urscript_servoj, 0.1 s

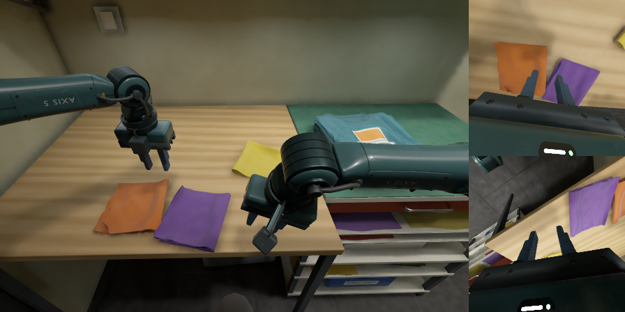R joints 80 35 -86 127 -111 84 -75, 375 -55 909, 24 17 -96, 21 95 22, 38. L joints 99 38 -105 87 -86 77 43, 535 191 917, 9 -2 -100, -10 -100 1, 35. Torso joints 360. Base. Head 0 40. Camera 114 0 1297, 77 0 -64, 0 -100 0
servoj([1.4036, 0.6118, -1.4989, 2.2112, -1.9388, 1.4649, -1.3016]) # right
rq_move(166) # right
servoj([1.7245, 0.6553, -1.8312, 1.5243, -1.4937, 1.3417, 0.7556]) # left
rq_move(175) # left
set_torso([0.360])
set_base([0.000, 0.000, 0.0000])
set_head([0.0008, 0.6976])

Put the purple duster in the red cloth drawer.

servoj([1.4047, 0.6103, -1.4995, 2.2099, -1.9391, 1.4659, -1.3031]) # right
servoj([1.7253, 0.6587, -1.8319, 1.5321, -1.5007, 1.3365, 0.7612]) # left
set_head([-0.0005, 0.6961])
